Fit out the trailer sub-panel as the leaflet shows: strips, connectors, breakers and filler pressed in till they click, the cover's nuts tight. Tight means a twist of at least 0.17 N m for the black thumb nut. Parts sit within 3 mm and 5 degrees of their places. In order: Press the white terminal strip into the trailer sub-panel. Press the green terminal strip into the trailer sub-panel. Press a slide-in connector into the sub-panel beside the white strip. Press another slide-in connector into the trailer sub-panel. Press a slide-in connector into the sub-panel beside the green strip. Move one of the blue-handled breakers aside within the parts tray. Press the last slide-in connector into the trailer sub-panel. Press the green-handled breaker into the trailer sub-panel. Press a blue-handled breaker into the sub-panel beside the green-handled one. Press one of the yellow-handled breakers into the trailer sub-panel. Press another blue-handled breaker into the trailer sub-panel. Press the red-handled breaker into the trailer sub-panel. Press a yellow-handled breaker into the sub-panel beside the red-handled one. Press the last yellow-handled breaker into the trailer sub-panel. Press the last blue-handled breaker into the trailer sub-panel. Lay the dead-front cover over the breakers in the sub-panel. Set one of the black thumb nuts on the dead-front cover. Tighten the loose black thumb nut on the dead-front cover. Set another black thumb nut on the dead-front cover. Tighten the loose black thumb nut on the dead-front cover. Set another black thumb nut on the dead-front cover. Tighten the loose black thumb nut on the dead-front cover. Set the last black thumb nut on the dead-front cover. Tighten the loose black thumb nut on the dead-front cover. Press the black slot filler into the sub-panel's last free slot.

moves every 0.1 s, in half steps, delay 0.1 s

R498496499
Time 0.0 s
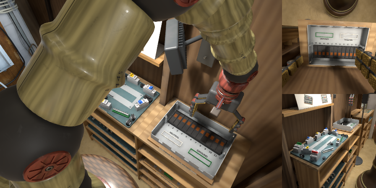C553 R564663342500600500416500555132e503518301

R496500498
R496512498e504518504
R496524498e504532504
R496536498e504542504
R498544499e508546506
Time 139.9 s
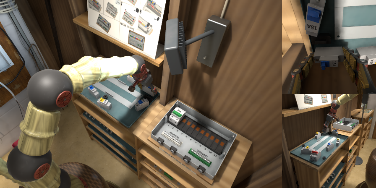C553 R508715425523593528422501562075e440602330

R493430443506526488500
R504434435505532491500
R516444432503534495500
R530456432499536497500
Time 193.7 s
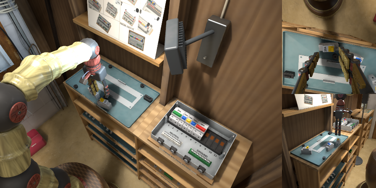C553 R448699406500600500409500541056e420593310

hold
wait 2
R502498496
hold
R502496496
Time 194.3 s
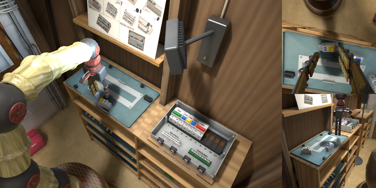C553 R448699405500600500409500541056e420593310

R502496496
hold
R501500498
R501510498
R501524498500502500500
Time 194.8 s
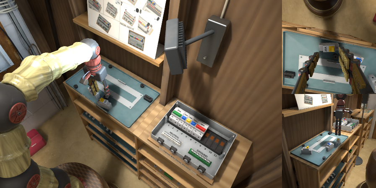C553 R448699405500600500409500541056e420594311

R502538496
R500544496499500502500
R499542497
R501536498502500501500
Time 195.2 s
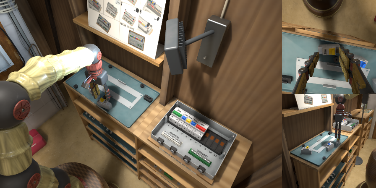C553 R448708405499600499409500541056e421595315

R500526496
R500516496
R501506498
hold
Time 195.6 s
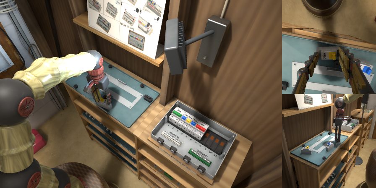C553 R448714405499600500409499541056e422596316

hold
hold
R499496497500500500478
hold
hold
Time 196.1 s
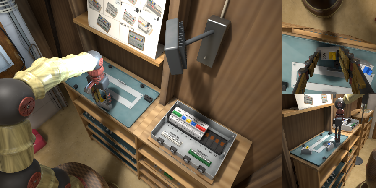C553 R448714405499600500409499541056e422596316

hold
R502498496
hold
hold
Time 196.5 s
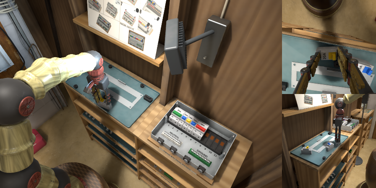C553 R448714405499600500409499541045e422596316

hold
hold
hold
R501494498
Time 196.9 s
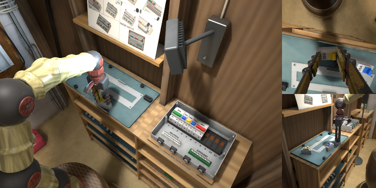C553 R448714405499600500409499541043e422596316

R502482496
R508468493501498498500
R523462480503494499500
R540462466503490499500
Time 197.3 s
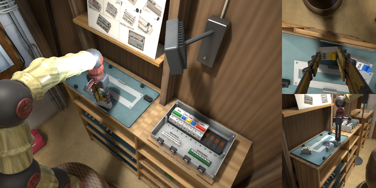C553 R450709404500600501408500539043e421595313

R556466452502488496500
R568468445503484495500
R575470440503482495500
R580470435503480495500
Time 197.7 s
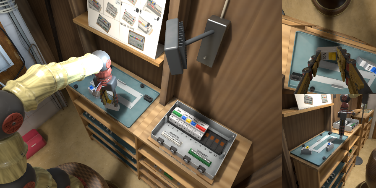C553 R462704394501600503405500530043e420593306

R583472434502480492500
R583474434502480492500
R584474435502480492500
R584476435499480493500
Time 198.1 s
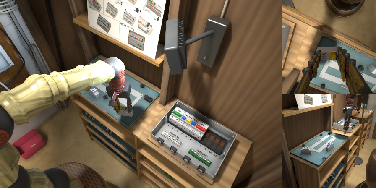C553 R480698381504600507401503515043e418593298

R586480436499478493500
R587482439499478493500
R589482440499478493500
R589482440499478493500
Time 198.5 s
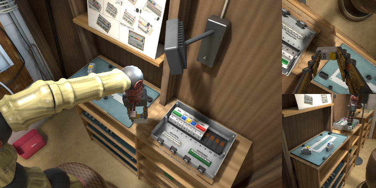C553 R501694366507599509400507497043e418592297

R590486442497478492500
R592488446497478492500
R593490449496478494500
R597492450494478495500
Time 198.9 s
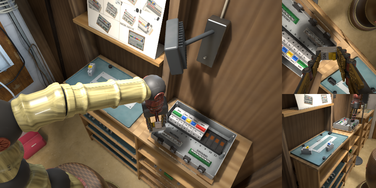C553 R518692355509599510402511482043e423592299

R599496456494476495500
R599498460493474496500
R600500466491474495500
R604502472491472495500
